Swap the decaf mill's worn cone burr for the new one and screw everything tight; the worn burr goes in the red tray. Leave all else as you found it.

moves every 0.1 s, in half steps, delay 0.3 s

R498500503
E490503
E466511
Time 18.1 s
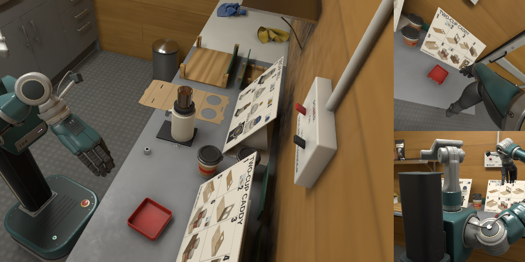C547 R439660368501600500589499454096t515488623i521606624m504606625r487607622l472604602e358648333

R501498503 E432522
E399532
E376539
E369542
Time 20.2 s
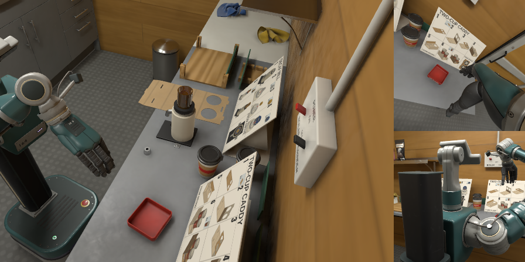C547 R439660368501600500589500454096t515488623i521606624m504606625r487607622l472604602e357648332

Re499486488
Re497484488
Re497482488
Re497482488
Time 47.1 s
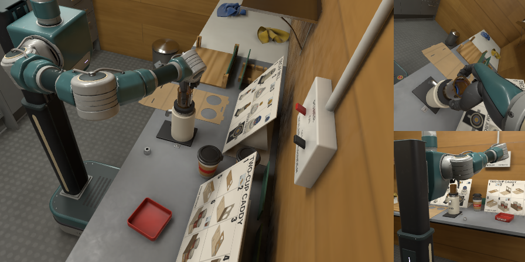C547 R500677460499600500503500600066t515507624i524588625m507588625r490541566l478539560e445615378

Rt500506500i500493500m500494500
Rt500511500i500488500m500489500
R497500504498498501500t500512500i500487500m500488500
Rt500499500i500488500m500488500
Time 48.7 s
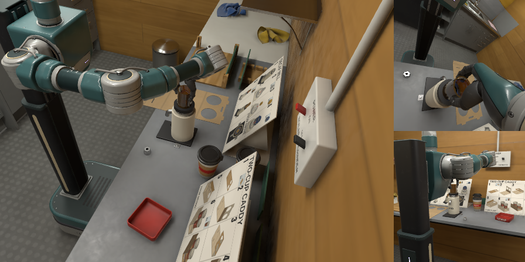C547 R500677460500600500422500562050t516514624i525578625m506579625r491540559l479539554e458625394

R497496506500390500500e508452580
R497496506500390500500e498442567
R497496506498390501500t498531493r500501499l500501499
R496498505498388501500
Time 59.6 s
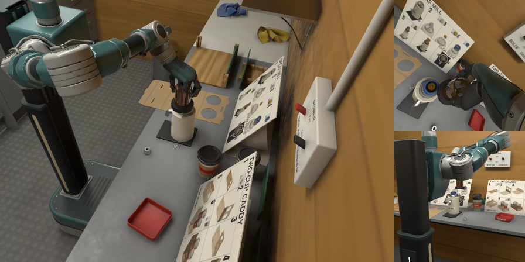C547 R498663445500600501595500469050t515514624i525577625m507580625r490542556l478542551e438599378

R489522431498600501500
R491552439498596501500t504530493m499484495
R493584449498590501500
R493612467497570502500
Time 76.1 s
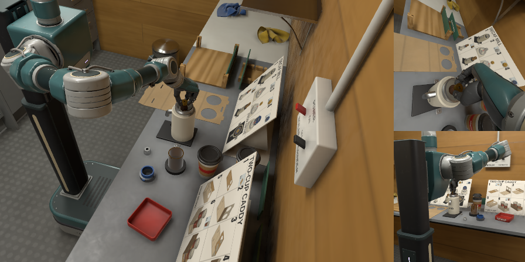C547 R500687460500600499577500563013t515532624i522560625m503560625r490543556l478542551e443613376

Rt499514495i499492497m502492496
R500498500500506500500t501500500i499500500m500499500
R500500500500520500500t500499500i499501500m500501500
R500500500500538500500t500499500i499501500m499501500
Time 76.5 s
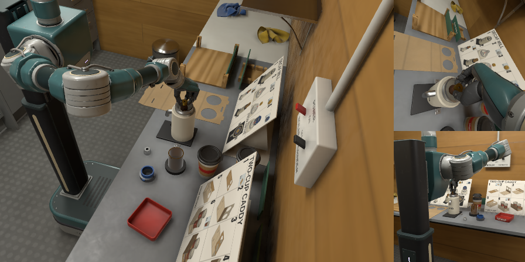C547 R500687460500600499576500565013t515532624i523560625m503560625r490543556l478542551e443612376

R498500501500564500500t499499500i500501500m499502500e518514515
R499500503500590500500t499497500i500502500m499503500
R501500502500606500500t499492500i500509500m501509500r500500503l500499501
R500498504499612498500i500509499m503509500r500497506l501498505
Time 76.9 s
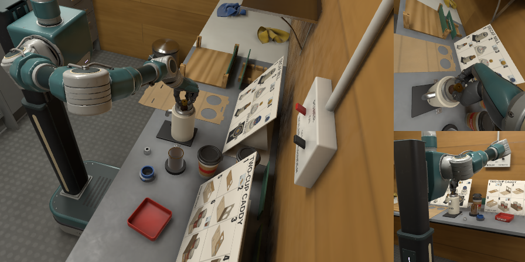C547 R500687460500600499581500558018t516529624i522563625m503562625r490543556l478542551e443612377

R498498505499614498500i501506500r500499504l500499504
R497498504497616499500i501501500m502502500r500498504l501498504
R497500502497616499500m501501500r500498503l501498503e543506595
R497500504498614501500m501500500r500498503l501499503
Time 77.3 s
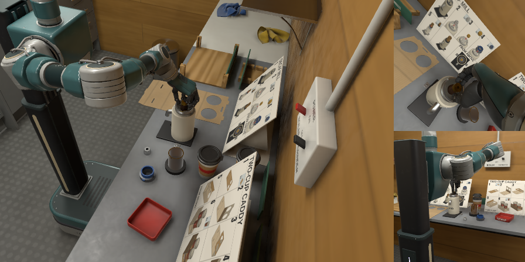C547 R500687459500600500599500486033t515523624i523571625m503570625r490542559l478540553e451613387

R497500504498614501500r500500502e529512585
R497500504498614501500e526536568
R497498504500614500500r500501501l500500501e526570547
R497502502500614500500r500500501e518552540
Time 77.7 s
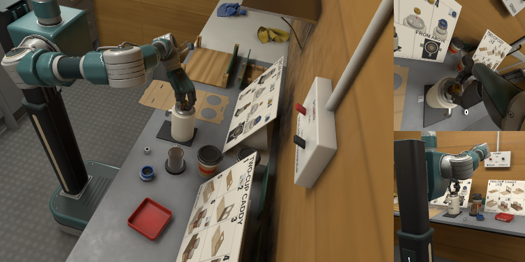C547 R500686460501600500556500417036t515521624i524573625m506572625r490539564l479538558e460614406

R497502499498614501500r500500501e509516541
R498498501500614500500e506504531
R499498503500614500500
R498500501499614498500
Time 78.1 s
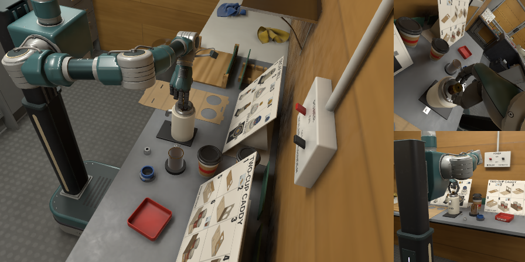C547 R500687460500600500476500403036t515521624i524573625m506572625r490540565l479538559e464623417

R497500499499614498500
R497502499501614497500
R497500499502614499500
R496500500502614499500
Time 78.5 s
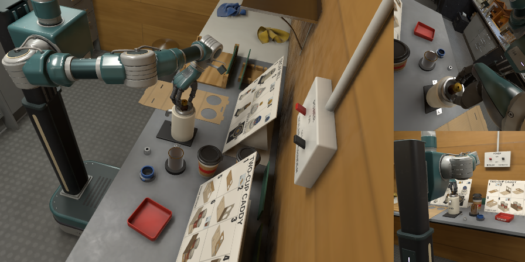C547 R500686460500600499417500444036t515521624i524573625m506572625r490540566l479538559e465626420

R496500500499614498500
R497500502499614498500
R498500501501614497500
R498500501501614497500
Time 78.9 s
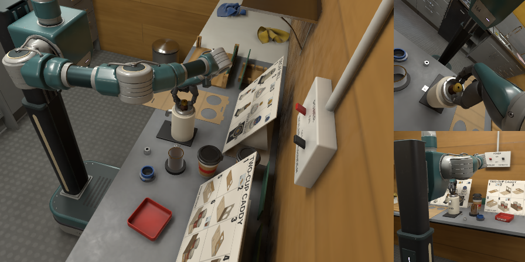C547 R500686460500600499403500524036t515521624i524573625m506572625r490540566l479538559e462629406

R497498502501602497500
R496498505501580497500
R498498505503550496500
R497500504501522497500
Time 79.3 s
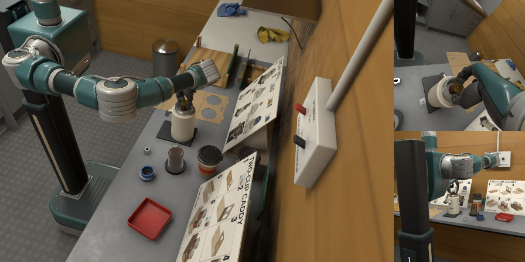C547 R500687460499600499452501588036t515521624i524573625m506572625r490540566l479538559e453627386

hold
hold
hold
Rt500504501i500495500m500495500
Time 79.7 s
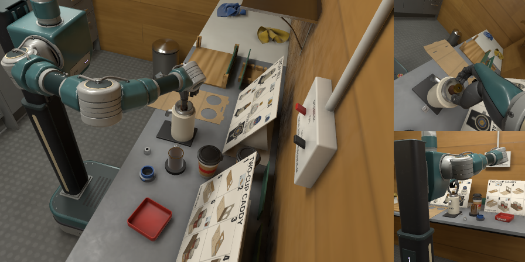C547 R500686460500600500501500600036t515521624i524573625m506572625r490540566l479538559e448621379

hold
R499500503500498500500t500504500i500495500m500495500
Rt500506500i500495500m500495500
R499500503500498500500i500495500m500495500
Rt500505500i500495500m500495500
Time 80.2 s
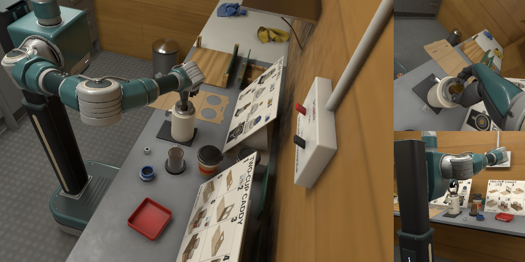C547 R500686460500600500501500600030t515524625i524569625m506568626r490540566l479538559e448621378

R497498504500496500500t500500499i500495500m500494500
R497498504500490500500m500500499
R499500503500474500500t501512497i499495498m500495497r500500499l500501500
R498500501500454500500t502524493i498492496m500491495r500500497l500501498
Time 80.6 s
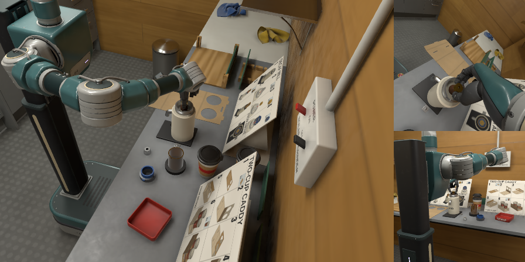C547 R500687460500600500500500600020t515528625i524564626m506564626r490540566l479538559e448622378

R498500501500426500500t503531489i498487495m500487494l501500497
R499498503500400500500t502528489r500500497l501501497
R499498503500388500500i498486495m499486494r500500497l501501498
R497498504498386501500r500500497l500500498
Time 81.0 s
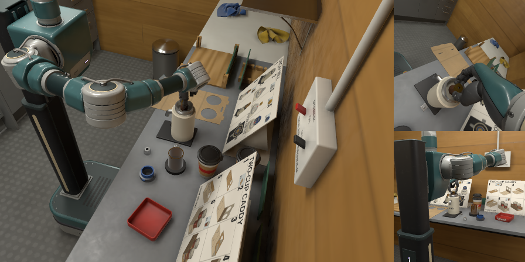C547 R500687460500600500481500598017t515530624i523562625m506562625r490540565l479539559e450625381

R497498504498386501500r500500497l500500498
R497498504498386501500
R497496504498386501500r500501497l500501498e525490594
R497496504498386501500
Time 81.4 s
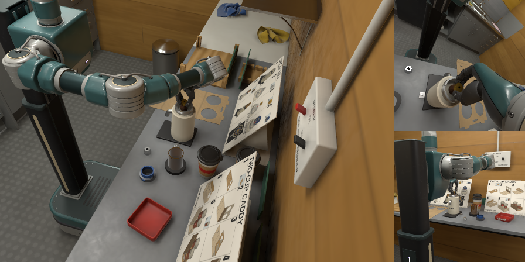C547 R500687460501600500425500566016t516531624i524562625m506562625r490540561l479540555e460630398

R497496502498386501500e506468561
R497496502500384500500t499526490i497486495r499501499l500501498
R497496502499384498500
R497496499499386498500e498484497
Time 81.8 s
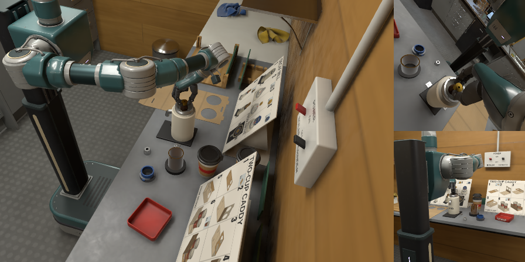C547 R501687460500600500401500489015t517531624i524561625m505561625r490540558l479540553e465629416

R497496499497386499500t498526490m500488495r500502499e495496475
R498496501500386500500e493494463
R498496501500386500500e484454463
R498496501499384498500e475430459
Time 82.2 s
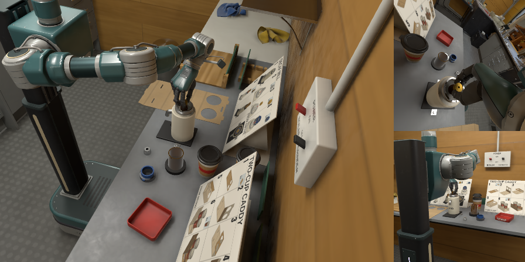C547 R500687460500600501441500419015t518531624i524562625m505561625r490541557l478542551e464623420

R497498499499384498500
R497498499502386499500
R499498498503386501500
R498498501501386502500t498526490
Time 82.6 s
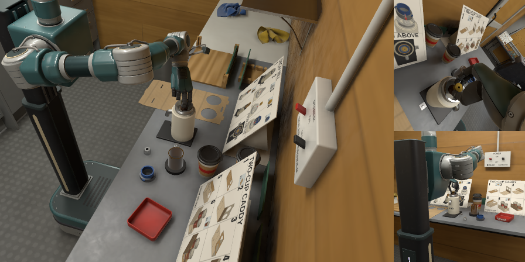C547 R500687460500600500530500405015t517531624i524561625m505561625r490543556l478542551e461615412

R498498501500386500500e452496405
R498498501502388499500
R498498501503394501500
R498500501503402501500
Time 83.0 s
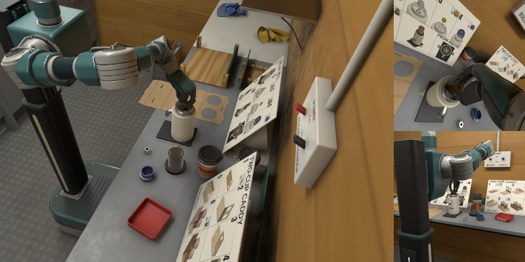C547 R500687460499600500586500449015t517531624i524561625m505561625r490543556l478542551e455611395

R498500501503414501500
R498500501503430501500t497526490e477504471
R498498501502452499500
R498498501502478499500
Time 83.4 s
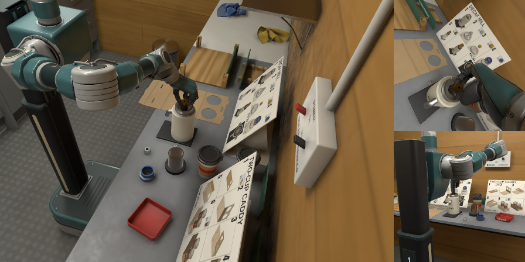C547 R500686460500600499594501533015t516531624i524561625m505561625r490543556l478542551e445612379

hold
hold
Rt500520493i498490496m500490495
R499500503500508500500t500507498i499496499m500497499
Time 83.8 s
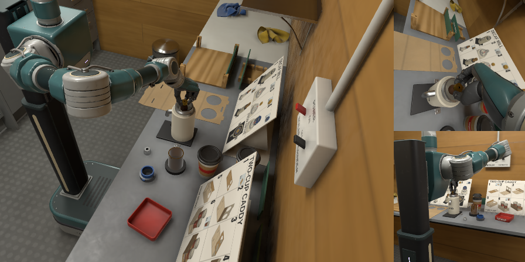C547 R500686460500600499576500565015t514531624i524561625m505561625r490543556l478542551e443613375

R499500503500526500500t500499500i500501500m500501500
R498500501500548500500t500499500i500501500m500501500
R498500501500574500500t500499500i500502500m500501500e522514520
R499498503500596500500t500498500i500502500m500502500
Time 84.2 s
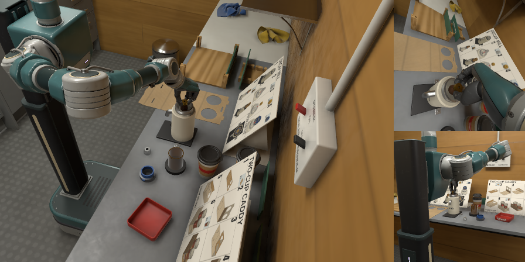C547 R500686460500600500578500563016t514531624i524562625m505562625r490543556l478542551e443613375

R500498504499608498500t501495500i500505500m500505500r500499501l500499501
R498498505497614499500t501492500i499509500m500509500r500499502
R498500505497616499500t501494500i499506500m501507500r500498506l500499504
R497500504497614499500r500499504e547502597
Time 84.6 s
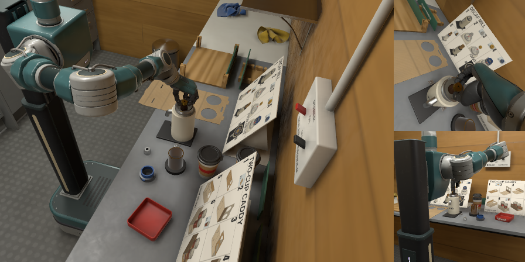C547 R500686459499600500598500518021t513528624i524565626m505564626r490543556l478542551e447614380

R497500504498614501500r500497504l501499506e538498598
R497498504498614501500r500499505
R497498504498614501500l501499504e527520579
R497500504498614501500e528558560
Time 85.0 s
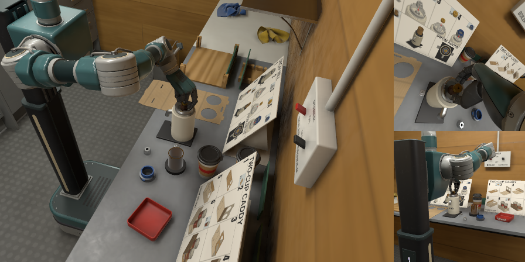C547 R501686460500600501585500448036t514522624i523572626m506572626r490541560l478540553e457613398

R497500504498614501500
R496502500498614501500e514536542
R496500500500614500500e509510536
R497500502500614500500e504506523
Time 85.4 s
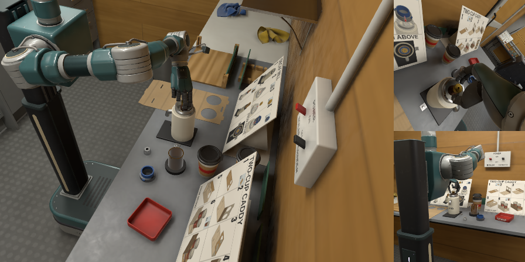C547 R501686460501600500509500400036t514521624i523572626m506573626r490540565l479539559e463618414

R498500501500614500500
R498500501499614498500e503536480
R497500499499614498500
R497500499499614498500e491516443
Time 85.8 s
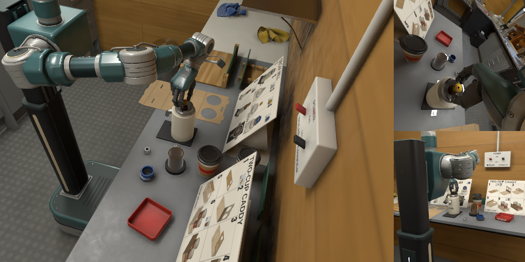C547 R500686460500600500432500427036t514521624i523572626m506573626r490540566l479539560e464623421

R497500499501614497500
R496500500501614497500
R496500500502614499500
R498498501502614499500
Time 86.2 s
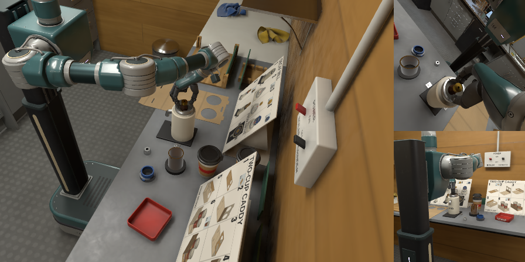C547 R500686460500600499400500501036t515521624i523572626m506573626r490540566l479539560e464628413

R498498501501614497500
R497498502501612497500
R496500505501592497500
R497498504501568497500
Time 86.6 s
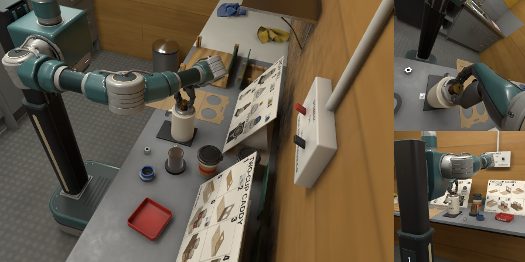C547 R500686460500600499433501575036t515521624i523572626m506573626r490540566l479539560e458628394

R498500505501538497500
R497500504502514499500
hold
R498498501
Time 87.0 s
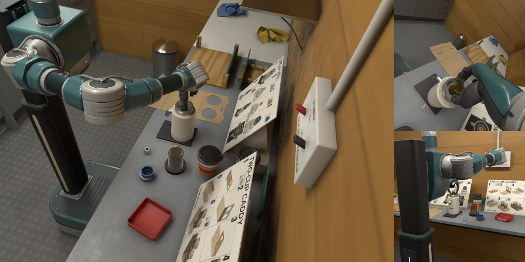C547 R500686460500600499495501600036t515521624i523572626m506573626r490540566l479539560e449621380

hold
hold
Rt500505500i500494500m500494500
R499500503
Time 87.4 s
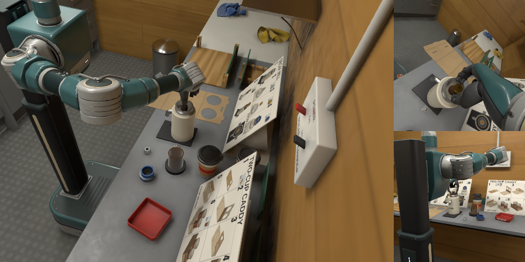C547 R500686460500600500501500600036t515521624i523572626m506573626r490540566l479539560e448621379

Ri500494499m500494499
Rt500504500i500494499m500494499
R499500503499498498500t500504500i500495500m500494500
Rt500504500
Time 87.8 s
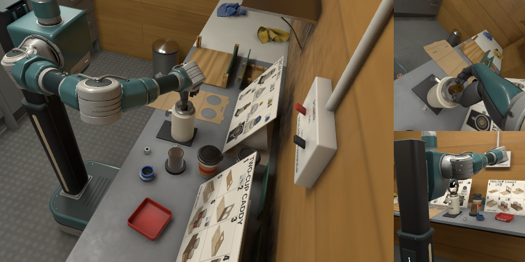C547 R500686460500600500501500600027t515525624i523567626m506568626r490540566l479539560e448621378

R498500501498496501500t500504500i500501500m500501500
R498500501498490501500t501509498i500496499m500495498r500500499l500500499
R498500501500474500500t502519494i499491497m499490495r500500497l500500498
R497500504500454500500t503526490i498486495m499485493l501500497
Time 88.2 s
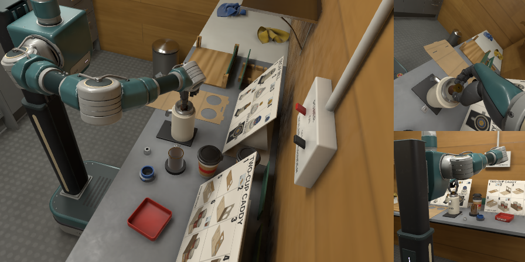C547 R500686460500600500500500600019t515528625i524563626m506563626r490540566l479539560e448621379

R497500504500424500500r500500497
R497498504500400500500t502525490i498486495m500485494r500500497l501501497
R497498504501388502500r500500497
R497498504499386503500r500500497l500500498
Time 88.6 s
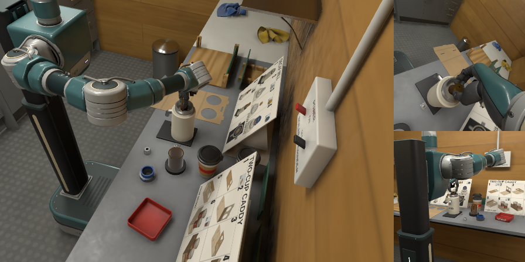C547 R500686460500600500481500598015t516531624i524561625m506562625r490540563l479539558e450624381

R497498504498386501500t502526490i497488496r500501497l500500498
R497498502500386500500
R498498501500386500500
R498498501497386499500r500501498l500501498
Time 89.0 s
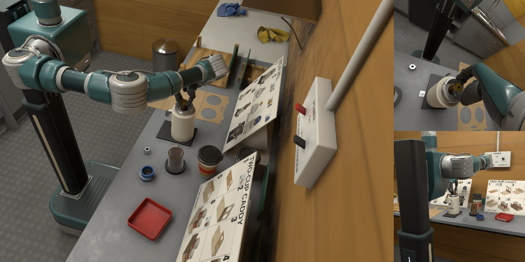C547 R500686460500600500418500558015t516531624i525560625m506562625r490540560l479540554e460629398

R498498501497386499500e508466564
R498496501497386499500
R498496501498386501500i497487495r499502499l500501499
R498498501498386501500e496484497
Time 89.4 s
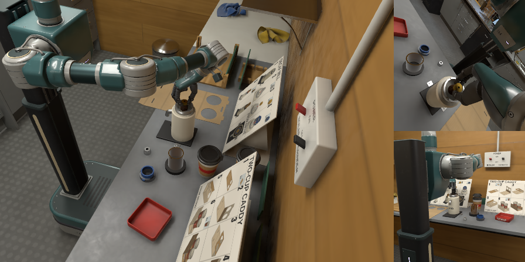C547 R500687460500600501405500469015t516531624i524561625m506561625r490541557l479540552e465629415

R498498501500386500500e495494475
R498498501502384499500e493496458
R498496501501384497500t500526490e485458460
R498496501501386497500e475432459
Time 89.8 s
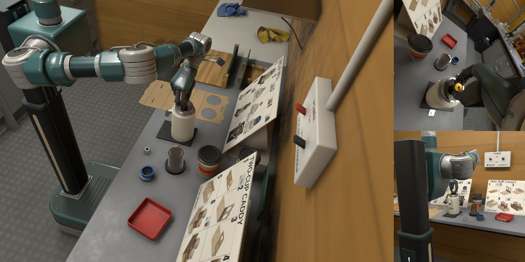C547 R500686460499600500450500414015t516531624i524561625m506561625r490543556l478541551e464622420

R498498501500386500500
R498498501500386500500
R498498501500386500500
R498498501503386501500
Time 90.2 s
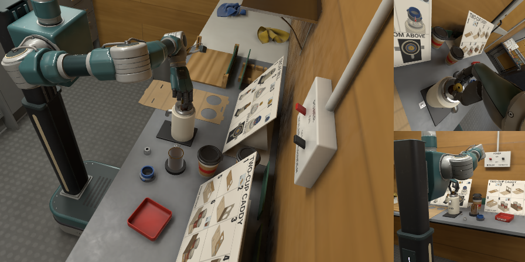C547 R500686460500600500540500408015t516531624i524561625m506562625r490543556l478542551e461615412

R498498501503386501500
R497498502502388499500e449506407
R497500502502396499500
R497500502501402502500
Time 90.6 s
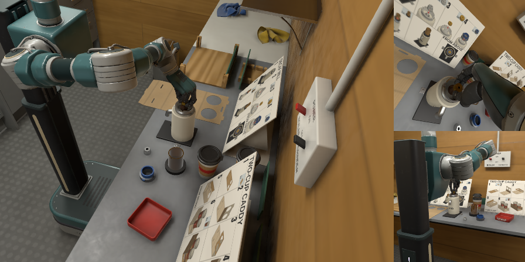C547 R500686460499600500595500468015t515531624i524561625m506561625r490543556l478542551e454610395

R497500502501414502500
R497500502503430501500
R498500501503452501500
R498500501503478501500e495504491
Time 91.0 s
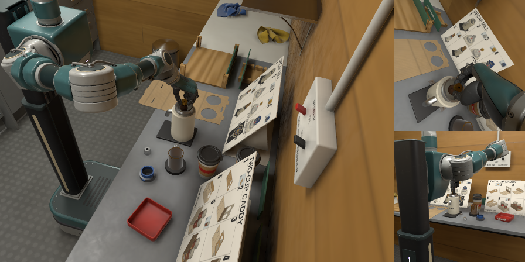C547 R500686460500600498591501541015t515531624i524561625m506562625r490543556l478542551e445612379

hold
hold
hold
R498500501500500500500
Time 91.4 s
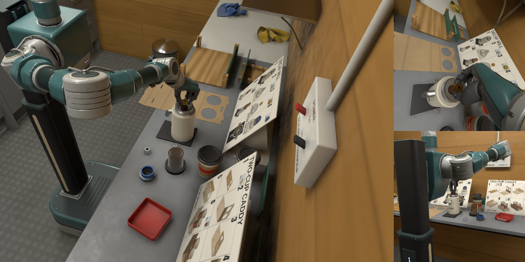C547 R500686460500600499576500565015t515531624i524561625m506562625r490543556l478542551e443613375

Rt500520493i498490496m500489495
R498500501500504500500t500507498i499497499m500496499
R498500501500510500500t500499500i500501500m500501500
R497500502498526501500t500499500i500501500
R497500504498546501500t500498500i500501500m500501500
R499500503500572500500t500498500i500501500m500501500e522516520
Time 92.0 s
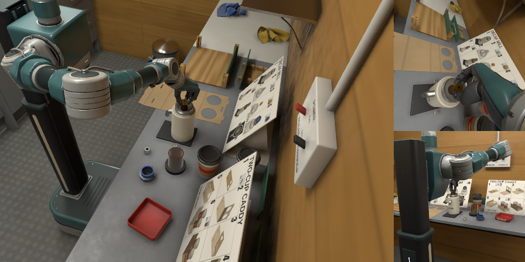C547 R500686460500600500577500564016t515531624i524561625m507562626r490543556l478542551e442613375

R499500503499596498500t500495500i499505500m500505499r500499501l500499501
R499500503499610498500t500492500i499509500m500509499r500499502
R500498504499614498500t500494500i499509500m500507500r500498506l500499504
R500498504497614499500i500504500m500503500r500499504
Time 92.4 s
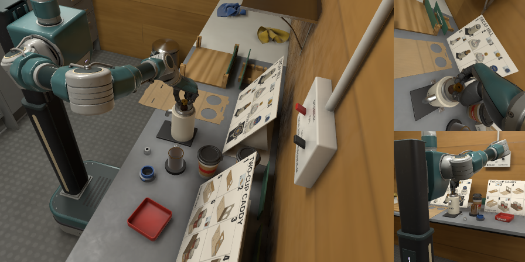C547 R500686460499600500593501536021t515528624i524564625m506565626r490543556l478542551e445613378

R500498504497614499500l501499506e545496598
R497498504497614499500r500498503l501499504e539498600
R497498504498614501500r500498503l501499504
R497498504498614501500i500499500r500499503e526514579
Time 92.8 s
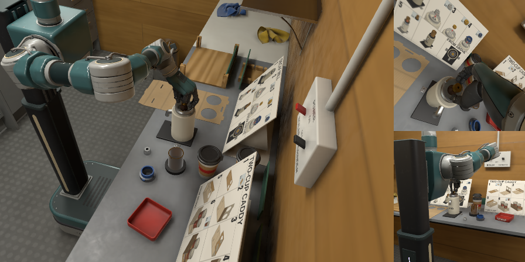C547 R500686460500600501590500457036t515522624i523573625m506573625r490541561l478540554e455614393

R497500504498614501500e527552561
R497498504498614501500r500501501
R497502502501616502500r500501501e514540538
R497500502500614500500r500501501e507508537
